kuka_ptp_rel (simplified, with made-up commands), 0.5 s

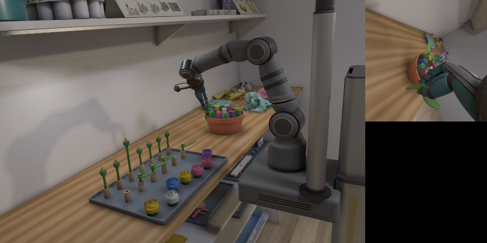R joints 2 13 -2 96 -41 76 79, 449 -136 179, -24 -8 -97, 27 -96 2, 7, tips 13 29 105, 21 48 106, 6 49 105. Torso joints 538. Base. Camera -167 1029 524, 51 -81 -30, -85 -51 -8

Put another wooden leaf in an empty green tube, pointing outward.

PTP_REL {A1 9.92, A2 -3.19, A3 -7.21, A4 0.90, A5 0.93, A6 -8.50, A7 -14.46}
GRIP(0.0)
